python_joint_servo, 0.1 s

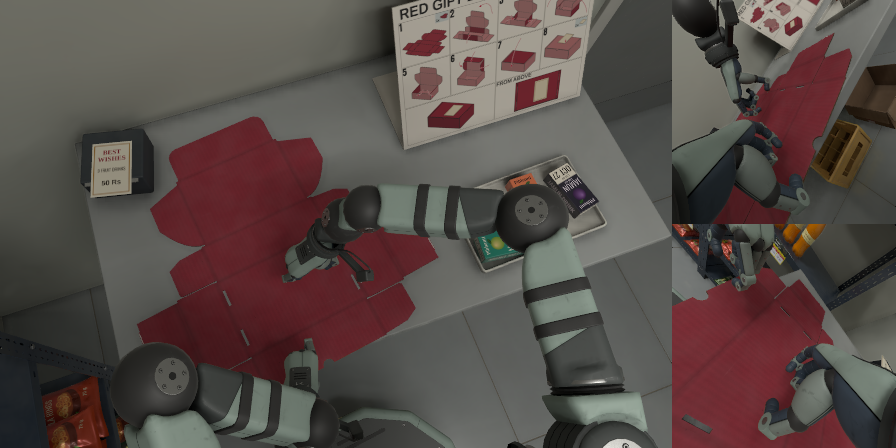R joints 95 22 69 85 47 -14 -105, 502 -46 48, -2 -20 -98, 13 97 -21, 27, tips 13 12 91, 13 67 92, 5 37 62, -9 34 55. L joints 103 2 50 138 68 58 23, 344 38 35, 7 -4 -100, -92 38 -8, 27, tips 13 -12 91, 13 -67 91, 5 -37 62, -9 -34 56. Torso joints 787. Base. Camera 239 54 1038, 31 -17 -93, -44 -90 2
right.servo_j([1.665, 0.383, 1.199, 1.480, 0.815, -0.243, -1.837])
right.gripper.move(0.027)
right.move_thumb(0.013, 0.012, 0.091)
right.move_index(0.013, 0.067, 0.092)
right.move_middle(0.005, 0.037, 0.062)
right.move_ring(-0.009, 0.034, 0.055)
left.servo_j([1.797, 0.039, 0.877, 2.408, 1.181, 1.019, 0.394])
left.gripper.move(0.027)
left.move_thumb(0.013, -0.012, 0.091)
left.move_index(0.013, -0.067, 0.091)
left.move_middle(0.005, -0.037, 0.062)
left.move_ring(-0.009, -0.034, 0.056)
torso.move(0.787)
base.move(0.000, 0.000, 0.000)

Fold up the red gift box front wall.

right.servo_j([1.641, 0.375, 1.183, 1.454, 0.794, -0.240, -1.856])
right.gripper.move(0.028)
right.move_thumb(0.013, 0.011, 0.091)
right.move_middle(0.005, 0.036, 0.062)
right.move_ring(-0.009, 0.034, 0.056)
left.servo_j([1.759, 0.051, 0.848, 2.388, 1.148, 1.059, 0.349])
left.move_ring(-0.008, -0.034, 0.056)
